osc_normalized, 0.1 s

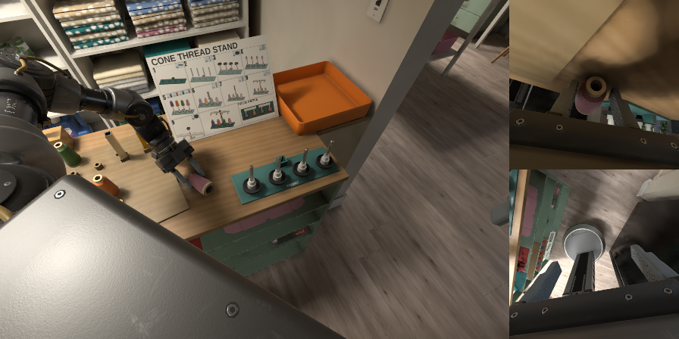R 362 -221 1269, 0 0 -100, 0 -100 0, 110. L 390 415 881, -9 -70 -71, 99 -13 0, 50. Base. Head 29 54. Camera 114 36 1526, 51 29 -81, 49 -87 0

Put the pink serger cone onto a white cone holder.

[0.000, 0.000, 0.000, 0.000, 0.000, 0.000, -1.00, 0.001, 0.001, -0.003, -0.004, 0.000, 0.001, 0.82, 0.000, 0.000, 0.000, 0.000, 0.000]
